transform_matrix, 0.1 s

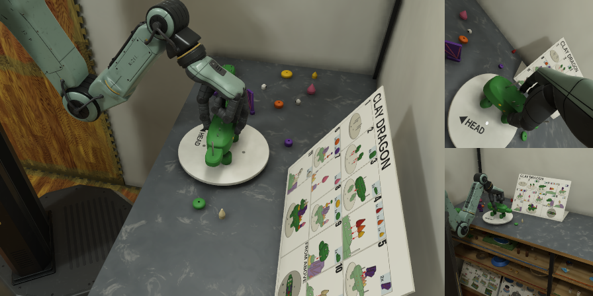R 487 -325 107, -15 -21 -97, 83 -55 0, 32, tips 22 22 149, 23 92 150, 8 54 76, -14 52 67. Base. Camera 251 -992 715, 24 68 -69, 94 -34 -1
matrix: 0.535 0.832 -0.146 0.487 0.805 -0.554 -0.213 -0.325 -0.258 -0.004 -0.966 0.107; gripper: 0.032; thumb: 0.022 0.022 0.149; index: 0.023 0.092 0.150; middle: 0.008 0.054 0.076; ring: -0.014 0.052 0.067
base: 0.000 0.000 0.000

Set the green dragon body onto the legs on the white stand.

matrix: 0.535 0.832 -0.146 0.487 0.805 -0.554 -0.212 -0.325 -0.258 -0.004 -0.966 0.106; gripper: 0.017; thumb: 0.026 0.063 0.136; index: 0.026 0.050 0.137; middle: 0.008 0.055 0.076
